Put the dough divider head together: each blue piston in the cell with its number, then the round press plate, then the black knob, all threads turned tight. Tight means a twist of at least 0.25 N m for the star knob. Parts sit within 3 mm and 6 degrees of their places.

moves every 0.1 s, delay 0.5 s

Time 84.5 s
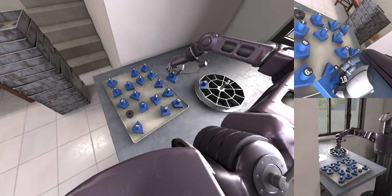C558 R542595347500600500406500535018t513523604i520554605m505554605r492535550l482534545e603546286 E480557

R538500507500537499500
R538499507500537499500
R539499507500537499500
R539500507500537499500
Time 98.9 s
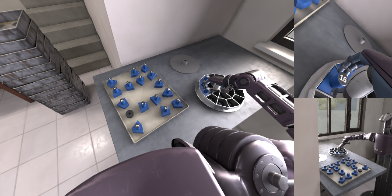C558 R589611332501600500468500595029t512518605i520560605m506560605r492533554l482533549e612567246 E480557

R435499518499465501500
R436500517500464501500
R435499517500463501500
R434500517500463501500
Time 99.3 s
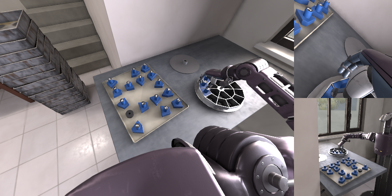C558 R575602336502600500453501588030t512518605i520561605m506560605r492534555l482533550e612563255 E480557

R433500518500463501500
R433500517500463501500
R433500517500463501500
R434500517500464501500
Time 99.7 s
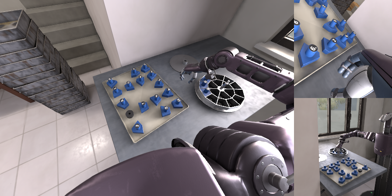C558 R549602343502600500416502555030t512518605i520561605m506560605r492534555l482533550e607551278 E480557

R434500517500464501500
R435500516501466501500
R443505513501475501500
R455509509501485501500e447509518
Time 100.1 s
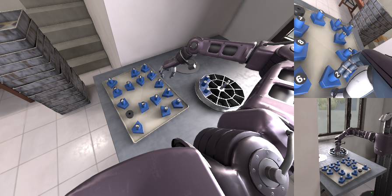C558 R523602350501600499400501506030t512518605i520561605m506560605r492534555l482533550e588542304 E480557

R474511505
R489510502501498500500
R498507500
hold
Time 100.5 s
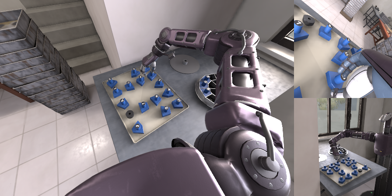C558 R498602357501600499408500461030t512518605i520561605m506560605r492534555l482533550e561545320 E480557

hold
hold
hold
hold
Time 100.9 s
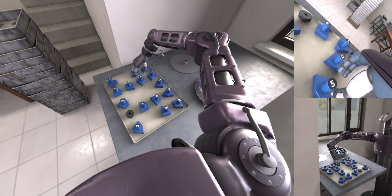C558 R491606358500600500410500456030t512518605i520561605m506560605r492534555l482533550e552547323 E480557

R500499498
hold
R500499498
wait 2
R500505499
R500512499
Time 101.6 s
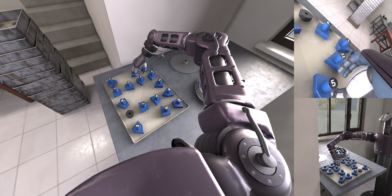C558 R491606358500600500410500456030t512518605i520561605m506560605r492534555l482533550e552547322 E480557

R500517499
R499517499t500506500i500495500m500495500
R499514499
R499510499t500506500i500495500m500495500
Rt500505500i500495500m500495500
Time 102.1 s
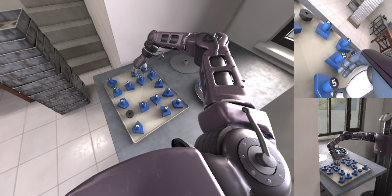C558 R492608358500600500410500456030t512518605i520561605m506560605r492534555l482533550e552548323 E480557

Rt500500499i500497500m500499500
R500500498t501505498i499499499m500498499l500500499
Rt501508498i499499499m500498498r500500498l501500498
hold
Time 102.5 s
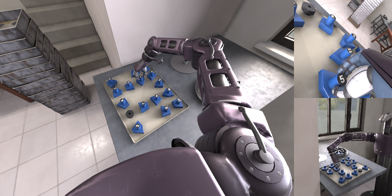C558 R491614358500600500410500456020t512523605i520556605m506556605r492534555l482533550e552552323 E480557

R499493499t501507499i500497500r500500498l501500498
R499482499t501506499m500497500r500500498l500500498
R503467498r500500498e508481498
R511453496500501500500e516471496
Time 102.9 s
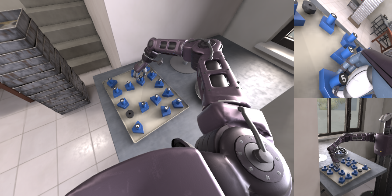C558 R492615358500600500410500456019t512524604i520556605m506555605r492534555l482533549e552552323 E480557

R525452493500508500500m499496499r499501498l500501499
R540462490500518500500
R550477487500528500500
R552488486499533500500
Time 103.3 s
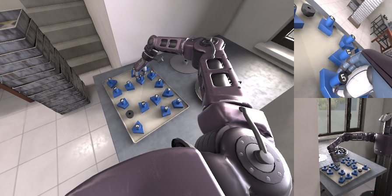C558 R492609358500600500410500456019t513524605i520556606m506555606r492534552l482533547e553549322 E480557

R550496486499535500500
R548498487500535500500e552501458
R549499487500536500500e548508455
R549499487499536500500e543518454
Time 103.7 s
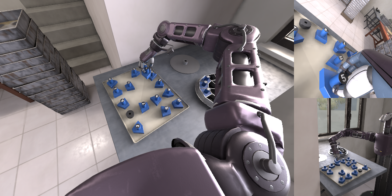C558 R509593354500600501401500483018t513524605i520556606m505555606r491535550l482534546e572539315 E480557

R549500487499536500500t499506499i499497499l500501499e537523453
R549499487500536500500
R549499487500536500500
R550499488500536500500
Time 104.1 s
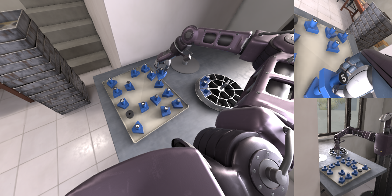C558 R529593349500600500405500532018t513524605i520556606m505555606r491535550l482534546e594540298 E480557

R550500488499536499500
R550500488499536499500e510524462
R550499488499536499500e507523465
R550500488499537499500e505517468
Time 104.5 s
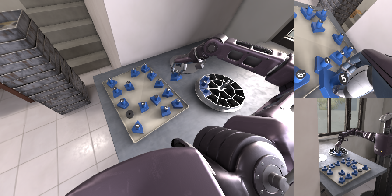C558 R546593345499600500428499569018t512524605i520555605m505554606r491535550l482535545e607550279 E480557

R550500488499537499500e505502471
R550500488499536499500e505493473
R551501488499535499500e504488477
R554505487499533499500e503483478
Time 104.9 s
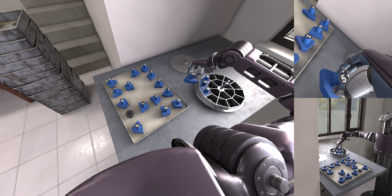C558 R567593340499600500470499595018t512524605i520556605m505554606r491535550l482535545e612560263 E480557

R548513489499525499500e502485481
R534523492500514499500e501493484
R518526496500505499500e500499492
R507522498
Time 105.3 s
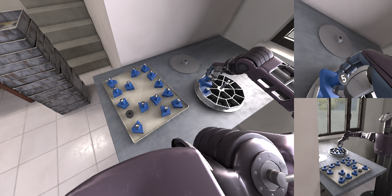C558 R590593334499600500525500597018t512524605i520555605m505554606r491535550l482535545e613559252 E480557

R501512500
hold
hold
hold
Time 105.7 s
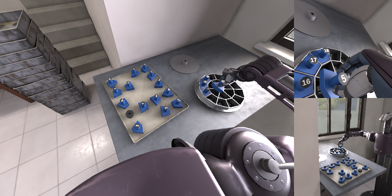C558 R602601331500600500542500591018t512524605i520555605m505554606r491535550l482535545e614556245 E480557

hold
hold
R498500501
R498500502
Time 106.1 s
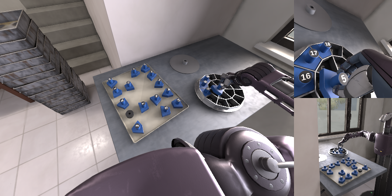C558 R603604331500600500542500591018t512524605i520555605m505554606r491535550l482535545e614556245 E480557

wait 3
R499502499499500501500
R499504499
R499507500499499501500
R499508500
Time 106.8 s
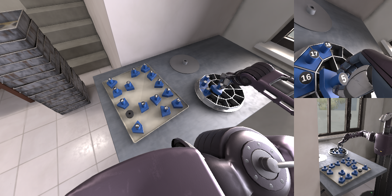C558 R603604332500600500542500591018t512524605i520555605m505554606r491535550l482535545e614556246 E480557

R499510500
R499512500
R499513500
R499512500
R499508500
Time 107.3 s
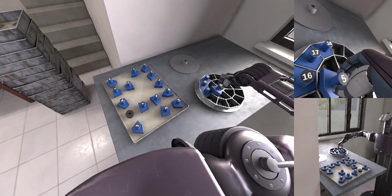C558 R603606332499600499542502591018t512524605i520555605m505555606r491535550l482535545e614556246 E480557

R498505500
hold
R499500500
hold
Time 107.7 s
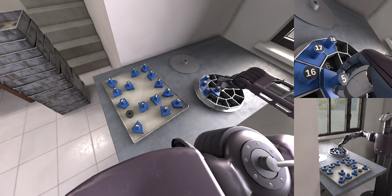C558 R603612332498600499542502591018t512524605i520555605m505555606r491535550l482535545e614556247 E480557

hold
Rt500503499i500499499m500499499
Rt500501500i500500501m500499500
Rt500498500i500502500m500502500
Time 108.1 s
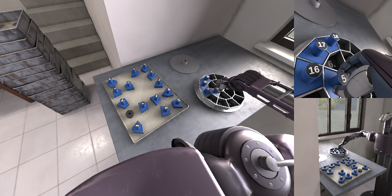C558 R603613332499600499542502591020t512523605i520556606m505555606r491535550l482535545e614556247 E480557

Rt500496500i500504500m500504500
Rt500493500i500506500m500507500r500500501l500500501
Rt501495500i500503500m500505500r500499502l501498502
Rt501498500m500502500r500498503l500499503
Rr500499503l500500501
Rl500500501
Rr500500502l500500501
R499494500
R498483500l500500501
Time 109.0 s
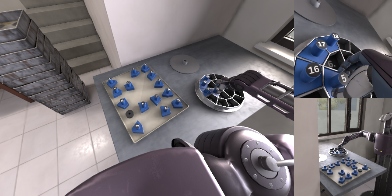C558 R603613332499600499542502591031t512517605i520561606m505561606r491534551l482533546e614556247 E480557

R488474501500499500500r500501501l501500501
R470471504500497500500e500500509
R452477507500492500500e499501520
R441488509500486500500l500499501
R436496509500481500500
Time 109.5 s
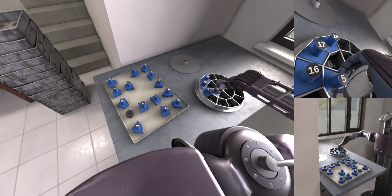C558 R603612332499600499542502591031t512518605i520561605m505561606r491533555l481533548e614555247 E480557

R435500509500478500500
R434500508500477500500
R434500508500476500500
R434499509500476501500
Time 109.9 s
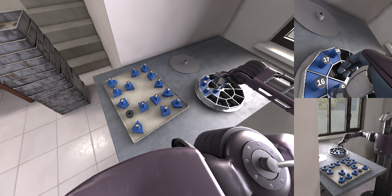C558 R589602334499600499535501594031t512518605i520561605m505561606r491534555l482533549e614555253 E480557

R435500509500476501500
R434499509499476500500
R434499508499476500500
R434499508499476500500
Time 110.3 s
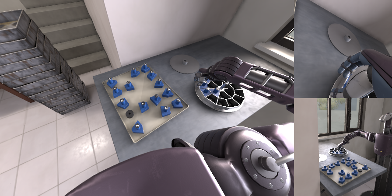C558 R564602337500600499505501600031t512518605i520561605m505561606r491534555l482532550e611552269 E480557

R435500508500476500500
R435499508500476500500
R434499508500476500500
R434499508499477500500
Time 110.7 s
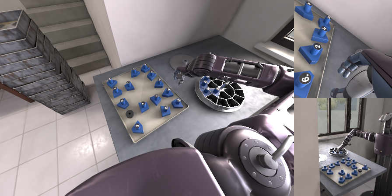C558 R534601341500600498468502595031t512518605i520561605m505561606r491534555l482532550e602549289 E480557

R434499508500477500500
R435499508500477500500
R435499508500476500500
R437499508500477500500
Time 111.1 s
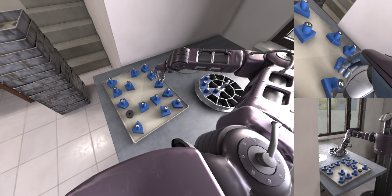C558 R508601345502600497438503579031t512518605i520561605m505561606r491534555l482532550e586548307 E480557

R439499508501478501500
R441500508502479502500
R441500508502481504500
R445504507502486504500e446497503
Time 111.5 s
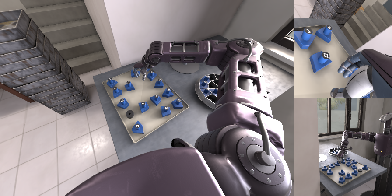C558 R482601348504600497416505555031t512518605i520561605m505561606r491534555l482532550e564548319 E480557

R453508506501492503500
R468510505502497501500
R484512502
R496509502
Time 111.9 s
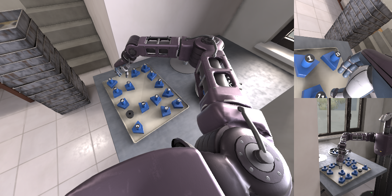C558 R461601351503600498405504531031t512518605i520561605m505561606r491534555l482532550e542552324 E480557

hold
hold
R500499499500500500500
hold
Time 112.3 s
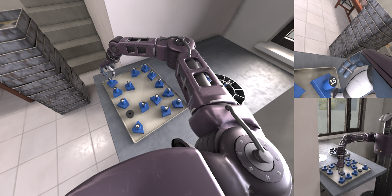C558 R444605353500600500402501520031t512518605i520561605m505561606r491534555l482532550e527552323 E480557

hold
hold
hold
R500500498
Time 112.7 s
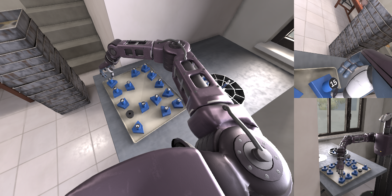C558 R444606354500600500402500520031t512518605i520561605m505561606r491534555l482532550e526553323 E480557

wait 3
R500505499
R500511499
R499516499
R499517498t500507500i500495500m501494500
R500514498
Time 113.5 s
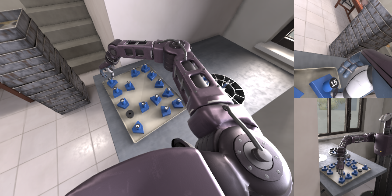C558 R444606353500600500402500520031t512518605i520561605m505561606r491534555l482532550e527553323 E480557

R500509499t500507500i500494500m500494500
R500505499t500506500i500494500m500494500
Rt500504499i500498500m500498499
Rt501508497i499498499m500497498r500500498l501501498
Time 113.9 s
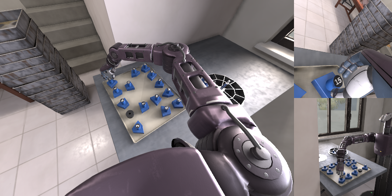C558 R444612353500600500402500520028t512519605i520560605m505560606r491534555l482532550e526556323 E480557

hold
Rr500500497l501500498
R499494499t500506499i500497499l500500498
R499483499
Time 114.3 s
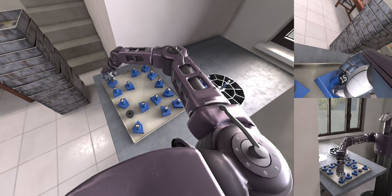C558 R444615353500600500402500520019t513524605i520555606m506555606r491534555l482533550e526558323 E480557

R504468498r500500498l500500498e510479502
R515455495e521470504
R531456492
R547468489500501500500
R559482487499504499500r500501499l500501499
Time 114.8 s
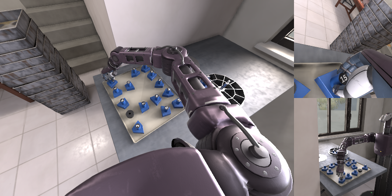C558 R444613353500600500402500520019t513524605i520556605m505555605r492534552l482533547e526557323 E480557

R564492485499507499500
R565498484499511499500e566491484
R565499484499513499500e563492479
R565500484499516499500
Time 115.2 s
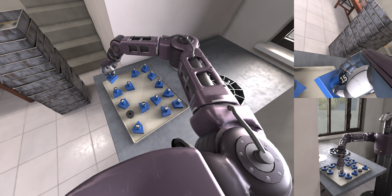C558 R453598352500600500402500520019t512524605i520555605m505555605r492534551l482533546e540547324 E480557

R565500484499518499500
R565500485500521500500
R565500485500523500500
R566500485500525500500
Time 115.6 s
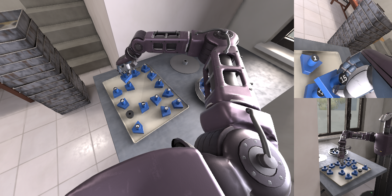C558 R478595346501600500405501532019t512524605i520555605m505555605r492535550l482534545e566543318 E480557

R566500484499527499500
R565500485500529499500
R565500485500531499500
R564500485500533500500
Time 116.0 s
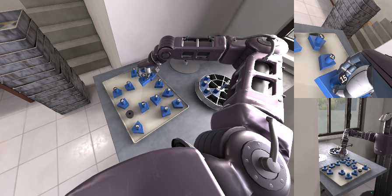C558 R504595340500600500417500555019t512524605i520555605m505555605r492535550l482534545e589545304 E480557

R564500486500535500500
R563500486500536499500e516513447
R562500486500536499500
R559501487499536499500e508506457
